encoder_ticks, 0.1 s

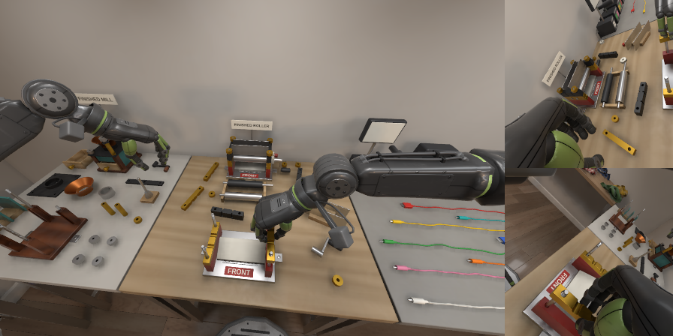R joints 100 40 -102 126 101 -45 -16, 317 -21 132, 2 -1 -100, -12 99 -1, 13, tips 15 31 124, 22 59 125, 4 59 125, -12 56 122, -28 56 109. L joints 86 74 -68 104 106 -74 -20, 452 310 233, 0 0 -100, -64 76 0, 29, tips 15 -25 125, 21 -69 126, 5 -69 125, -12 -70 121, -27 -71 110. Torso joints 435. Base. Camera 106 8 550, 74 6 -67, 8 -100 0
3190,2505,882,3484,3202,1537,1861,13,15,31,124,22,59,125,4,59,125,-12,56,122,-28,56,109,3032,2892,1279,3227,3254,1208,1824,29,15,-25,125,21,-69,126,5,-69,125,-12,-70,121,-27,-71,110,435,0,0,2048

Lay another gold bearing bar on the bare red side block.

3185,2505,879,3483,3195,1540,1861,0,15,48,119,21,46,121,4,58,125,-12,53,121,-28,56,109,3032,2892,1279,3227,3254,1208,1824,29,15,-24,125,21,-70,126,5,-69,125,-12,-70,121,-27,-72,110,435,0,0,2048
